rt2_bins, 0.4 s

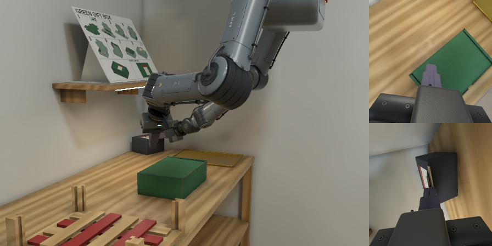R 632 -398 889, 89 -28 -37, -35 11 -93, 0. L 417 87 969, 38 -43 -82, -75 -66 0, 0. Base. Camera -170 1205 1241, 38 -91 -16, -92 -39 1

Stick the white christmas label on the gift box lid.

0 124 129 130 128 128 128 255 128 128 128 128 128 128 255 128 128 128
